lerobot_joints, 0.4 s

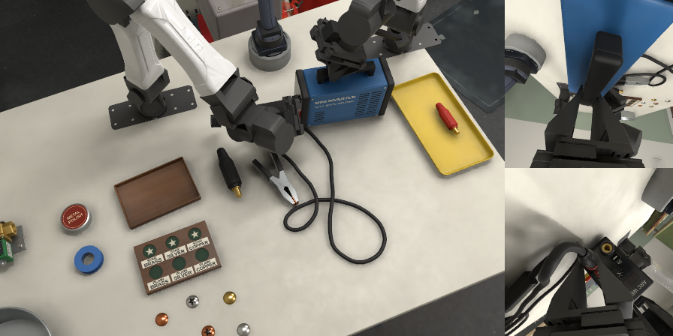R joints 39 4 131 26 41 -22, 203 -34 34, -31 72 -63, -84 11 54, 21. L joints 49 -17 117 58 65 -43, 195 79 138, -9 -54 -84, 99 -12 -3, 20. Camera 777 -206 971, -45 8 -89, 27 96 -6
{"right_j1.pos": 39.1, "right_j2.pos": 4.2, "right_j3.pos": 131.3, "right_j4.pos": 25.8, "right_j5.pos": 41.4, "right_j6.pos": -22.2, "right_grip.pos": 28, "left_j1.pos": 48.7, "left_j2.pos": -17.3, "left_j3.pos": 117.3, "left_j4.pos": 57.7, "left_j5.pos": 65.0, "left_j6.pos": -42.8, "left_grip.pos": 27}

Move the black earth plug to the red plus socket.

{"right_j1.pos": 38.1, "right_j2.pos": 6.2, "right_j3.pos": 130.0, "right_j4.pos": 27.3, "right_j5.pos": 38.6, "right_j6.pos": -22.5, "right_grip.pos": 48, "left_j1.pos": 48.7, "left_j2.pos": -17.3, "left_j3.pos": 117.3, "left_j4.pos": 57.7, "left_j5.pos": 65.1, "left_j6.pos": -42.7, "left_grip.pos": 13}
